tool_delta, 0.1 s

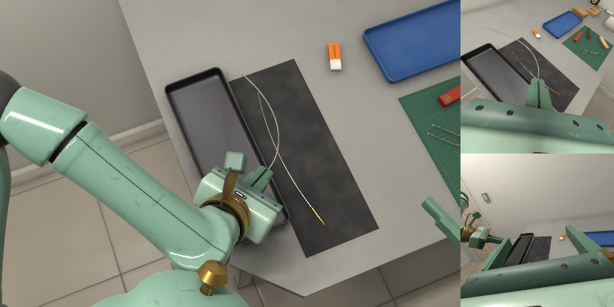R 304 634 196, -60 7 80, 80 1 60, 110. L 43 738 236, 41 65 64, 84 0 -54, 2. Camera 900, -1 94 35, 100 1 0

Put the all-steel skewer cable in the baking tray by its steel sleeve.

R500500500500500500500 L479485490505497497498
